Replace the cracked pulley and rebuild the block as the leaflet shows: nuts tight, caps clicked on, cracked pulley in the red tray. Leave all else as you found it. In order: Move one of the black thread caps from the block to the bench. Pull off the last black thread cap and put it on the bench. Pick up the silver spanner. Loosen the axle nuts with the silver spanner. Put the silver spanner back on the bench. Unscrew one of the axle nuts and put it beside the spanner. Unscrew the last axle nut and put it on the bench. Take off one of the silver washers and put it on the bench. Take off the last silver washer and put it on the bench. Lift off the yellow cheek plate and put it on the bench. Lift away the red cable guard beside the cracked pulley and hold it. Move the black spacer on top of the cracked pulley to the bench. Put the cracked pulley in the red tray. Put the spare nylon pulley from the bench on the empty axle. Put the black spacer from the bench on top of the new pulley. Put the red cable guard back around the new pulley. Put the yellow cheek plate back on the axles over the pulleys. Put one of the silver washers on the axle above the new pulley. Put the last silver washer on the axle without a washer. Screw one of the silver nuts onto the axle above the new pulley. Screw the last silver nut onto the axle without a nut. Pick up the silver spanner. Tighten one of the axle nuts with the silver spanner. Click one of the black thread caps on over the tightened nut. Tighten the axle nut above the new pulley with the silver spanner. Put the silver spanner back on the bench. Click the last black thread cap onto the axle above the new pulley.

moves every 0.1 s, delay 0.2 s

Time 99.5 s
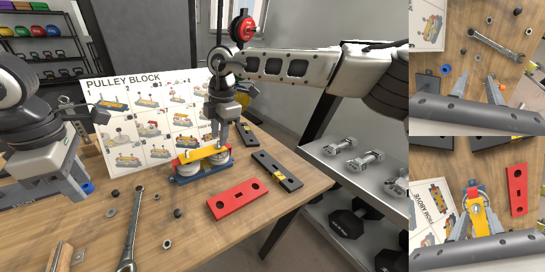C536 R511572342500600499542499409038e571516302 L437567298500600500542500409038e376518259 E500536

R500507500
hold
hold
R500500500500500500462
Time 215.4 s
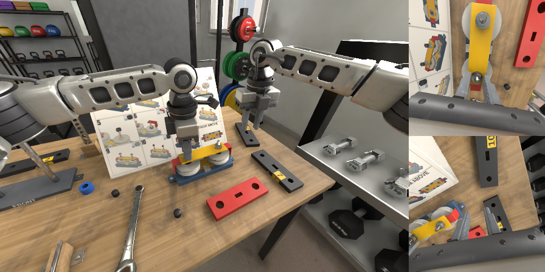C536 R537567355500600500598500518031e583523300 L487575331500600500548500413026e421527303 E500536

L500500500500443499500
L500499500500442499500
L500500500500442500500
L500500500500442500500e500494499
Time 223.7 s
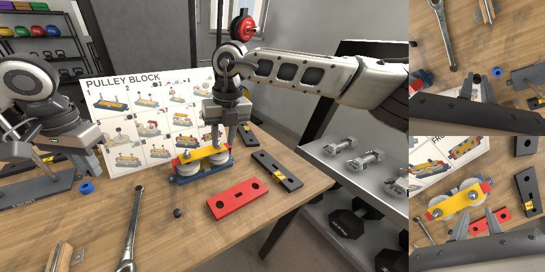C536 R508567330500600500598500518035e574520302 L430568309500600500401500516017e376531264 E500536

R460500466 L490500495
R460500466500500500500
R460500466
R460501466
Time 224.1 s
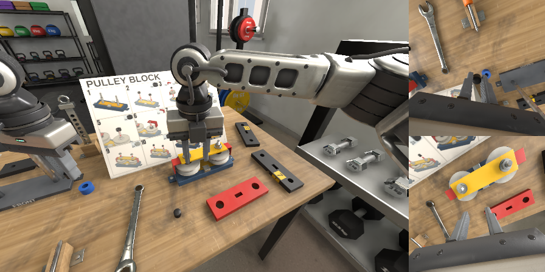C536 R492567317500600500598500518035e565518304 L424567307500600500401500516017e374532259 E500536

R460503466
R460506467
R461511467 L499500500
R463516469
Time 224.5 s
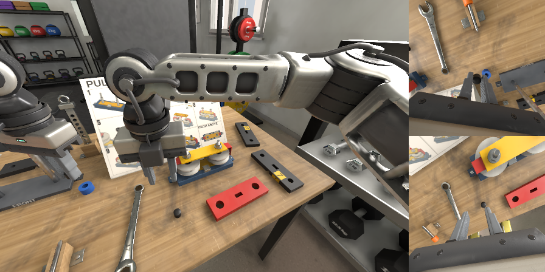C536 R472569301500600500598500518035e544517304 L425567307500600500401500516017e374532259 E500536

R470523475
R478527482
R488524490
R495518495
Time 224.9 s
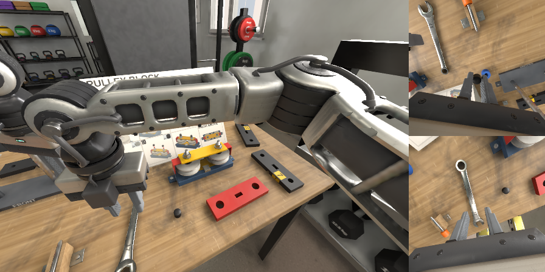C536 R460576290501600500598499518035e532519302 L424567307500600500401500516017e374532259 E500536

R499510499
hold
hold
R500500500
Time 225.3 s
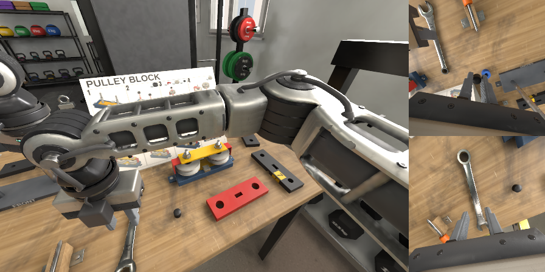C536 R458583288500600500598500518035e529523301 L424567307500600500401500516017e374532259 E500536

R500501501 L499500500
R499504505 L493500497
R498508509 L486500493
R498515507 L484500492
R499522503 L487500494
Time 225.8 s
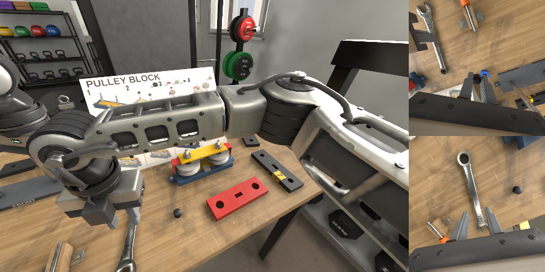C536 R458584290500600500598500518035e529524301 L422567306500600500401500516017e373532258 E500536

R500523501 L493500497
R500520501
R501512500
hold
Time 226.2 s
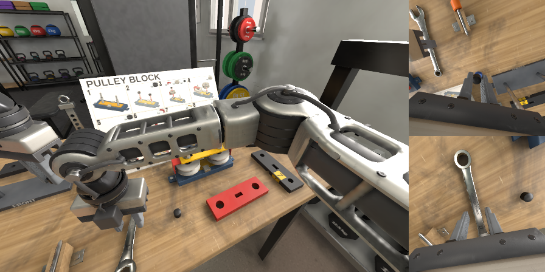C536 R457593291500600500598500518035e528528301 L418567304500600500401500516017e372532252 E500536

R500500500500500500466
hold
hold
hold
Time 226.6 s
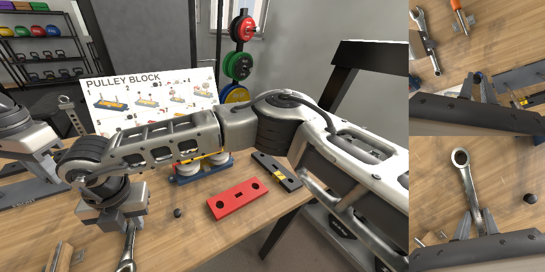C536 R457595291500600500598500518018e528530302 L418567304500600500401500516017e372532252 E500536

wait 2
R500493500
R500484500
R500474500 L499500499
R501468500500502500500
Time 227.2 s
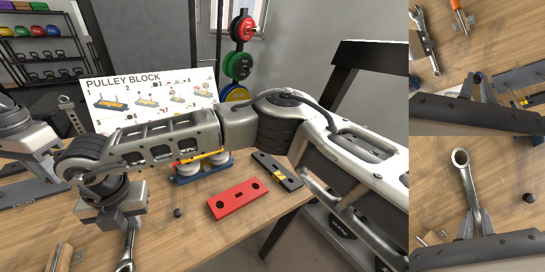C536 R457592291500600500598500518018e528528301 L418567304500600500401500516017e372532252 E500536

R508468501500513500500 L500500500
R516472500500525500500e516479502
R524479500500531500500
R529486501499532500500
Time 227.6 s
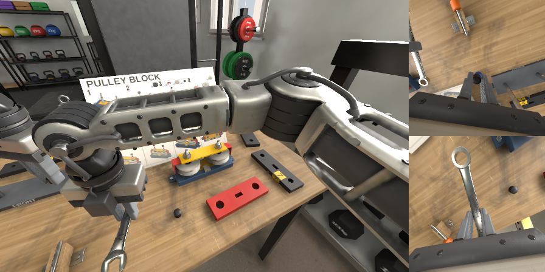C536 R460580291500600500600500504018e530523302 L418567304500600500401500516017e372532252 E500536

R533492501499531500500
R535495501500531499500
R535498501500531499500
R534499501500532500500
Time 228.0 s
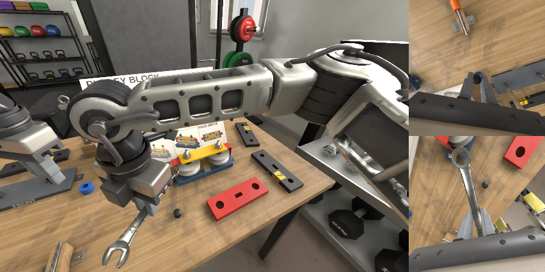C536 R475574292500600500588500452018e546516304 L418567304500600500401500516017e371532252 E500536

R534499501500532500500
R534499501499531500500
R535500503499531499500
R534500505500531499500e534493493
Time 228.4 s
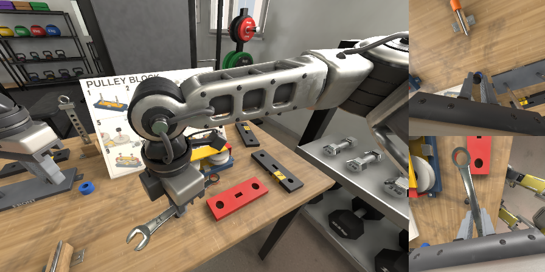C536 R490574292499600500556500417018e561513303 L418567304500600500401500516017e371532252 E500536

R532500509500531500500e533493491
R530500513500532500500e532495490
R525500521500532499500
R519499527500531499500
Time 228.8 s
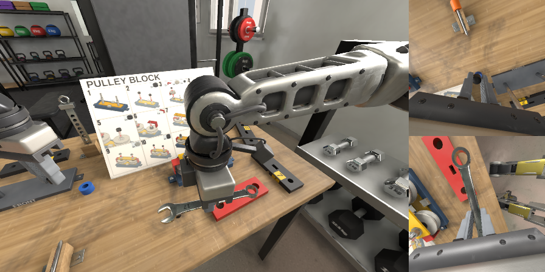C536 R502574295499600500517500402018e572511301 L418567304500600500401500516017e371532252 E500536

R513499531500530500500
R509500532500530500500
R506500528500526500500
R504500523501521500500
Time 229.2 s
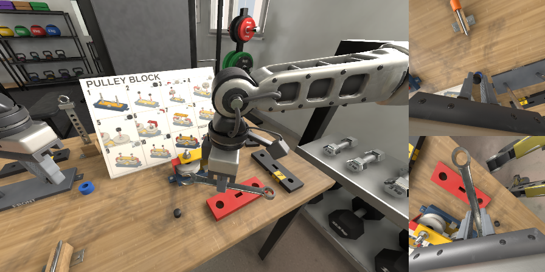C536 R510574307500600500470499404018e581511298 L418567304500600500401500516017e371532252 E500536

R503500517501515500500
R502500511500510500500
R501500505500505500500
hold
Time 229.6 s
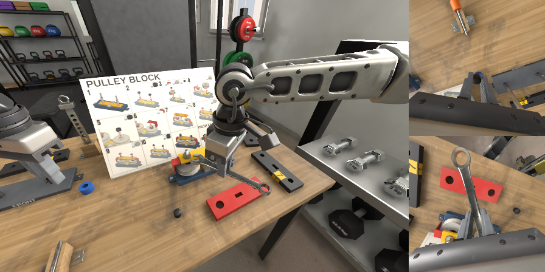C536 R512574316500600500443500418018e582512298 L418567304500600500401500516017e371532252 E500536

hold
hold
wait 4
R495500501
R490500503
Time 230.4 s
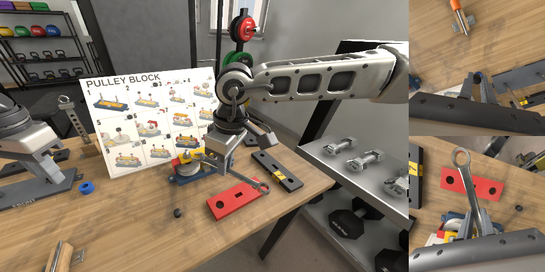C536 R512574317500600500442500419018e582512298 L418567304500600500401500516017e371532252 E500536

R488500504500501500500
R488500505
R488500505
R489500503
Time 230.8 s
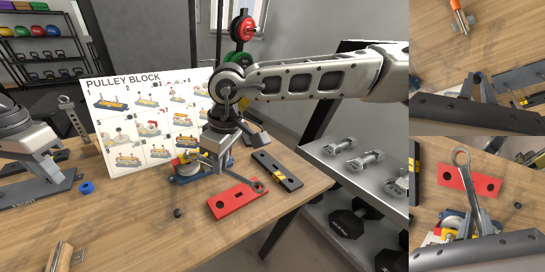C536 R508575318500600500441500419018e577512299 L418567304500600500401500516017e371532252 E500536

R492500500500503500500
R495500496500507500500
R495499493500511500500e495493499
R493499490500516500500
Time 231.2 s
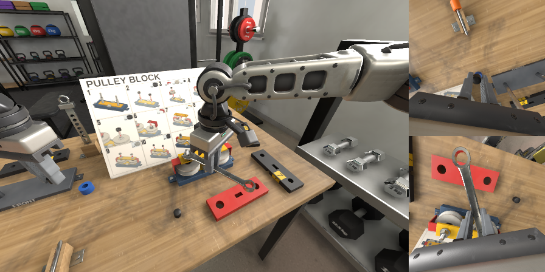C536 R504575319500600500439500420018e574512300 L418567304500600500401500516017e371532252 E500536

R491499489500518500500 L500500499501500500500
R490499489499518500500
R489499490499519501500 L500500500
R488499490499519501500
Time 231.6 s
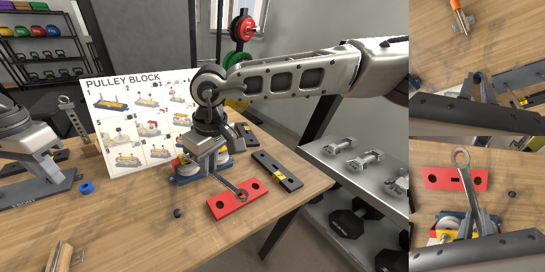C536 R502575316500600501425501434018e571509300 L418567303500600500401500516017e371532252 E500536

R487499490499519501500
R486499491499519501500
R485499492499520501500
R485499493499519501500
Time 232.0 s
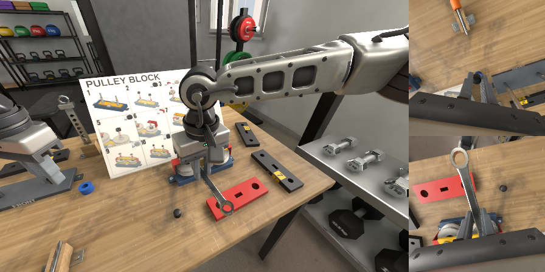C536 R497575312500600501409501459018e566507300 L418567303500600500401500516017e371532251 E500536

R485499494499518501500
R486499494499516501500
R487499495499512501500
R489499496499509502500
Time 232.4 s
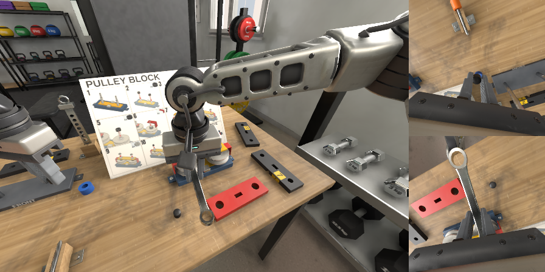C536 R493575311501600501402501480018e562506300 L418567304500600500401500516017e371532252 E500536

hold
hold
hold
R498499498499496502500
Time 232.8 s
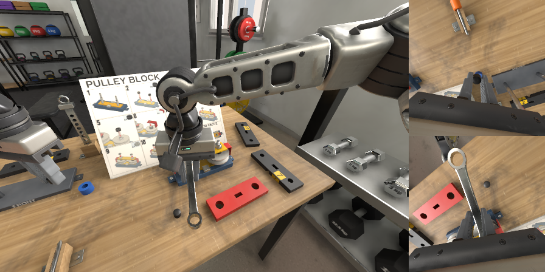C536 R491575310502600501400502491018e560505300 L418567304500600500401500516017e371532252 E500536

R501499499499491502500
R502499499500494501500
R502500499500497501500
R501500497
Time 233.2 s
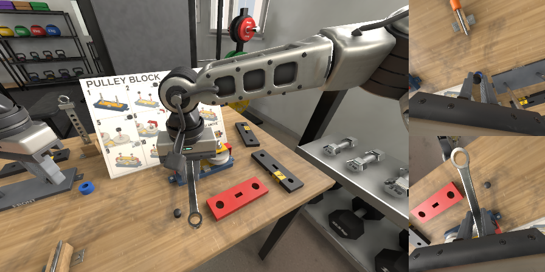C536 R491575310500600500401500485018e561506301 L418567304500600500401500516017e371532252 E500536

R502500496
R501499497
hold
hold
